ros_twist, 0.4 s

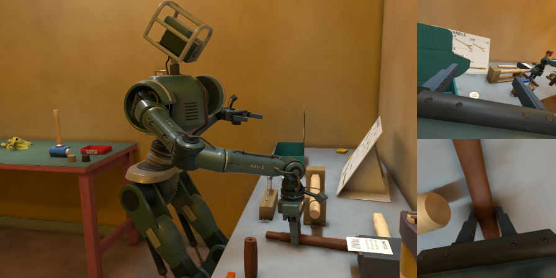R 565 -238 19, 7 1 -100, 8 -100 -1, 39. L 207 387 273, 96 -27 -7, -26 -96 3, 110. Base. Camera 817 -1296 533, -44 88 -19, 90 44 -3

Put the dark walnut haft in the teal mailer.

right_twist: {linear: {x: -0.046, y: -0.047, z: 0.078}, angular: {x: 0.00, y: -0.01, z: 0.00}}
right_gripper: {position: 0.029}
left_twist: {linear: {x: 0.000, y: 0.000, z: 0.000}, angular: {x: 0.00, y: 0.00, z: 0.00}}
left_gripper: {position: 0.110}
cmd_vel: {linear: {x: 0.000, y: 0.000}, angular: {z: 0.000}}
